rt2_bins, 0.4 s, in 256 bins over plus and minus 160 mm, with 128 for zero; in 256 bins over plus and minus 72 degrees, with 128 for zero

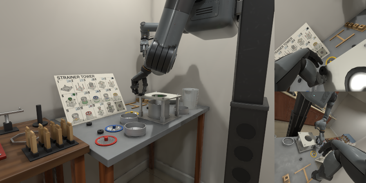R 599 -301 404, 0 0 -100, -47 88 0, 63, tips 17 7 124, 27 86 125, 6 86 125, -13 40 67. L 434 5 160, -2 1 -100, -100 3 2, 36, tips 16 -21 123, 26 -73 125, 6 -72 124, -13 -40 66. Base. Camera -131 775 312, 60 -79 -15, -80 -60 0

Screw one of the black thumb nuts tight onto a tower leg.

0 128 128 128 128 128 128 88 128 128 128 128 128 128 128 128 128 128 128 128 128 128 129 128 128 149 160 129 128 129 128 128 128 128 128 128 128 128 128 128 128 128
